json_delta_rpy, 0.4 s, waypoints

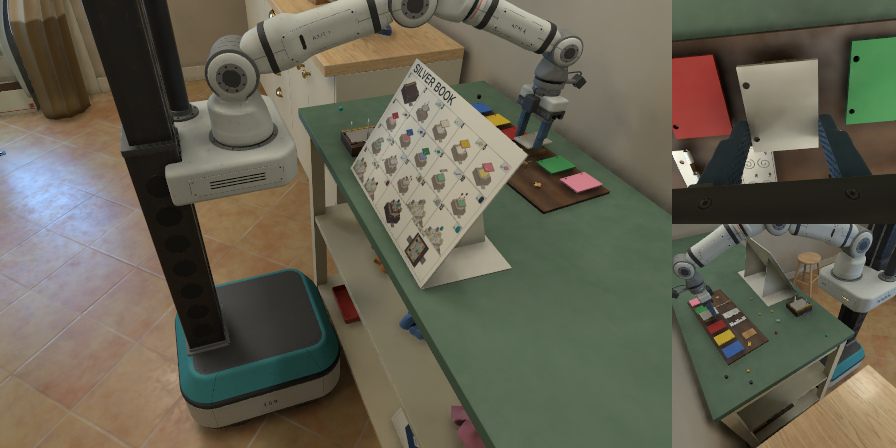R 751 -181 903, -10 -2 -100, 8 -100 1, 55. Base. Camera -38 -1033 1506, 23 73 -64, 95 -31 -1

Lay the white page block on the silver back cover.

{"arm": {"position": {"x": -68.2, "y": 49.6, "z": 43.9}, "rotation": {"roll": -1.7, "pitch": 0.6, "yaw": -0.8}, "grip": 0.41}}
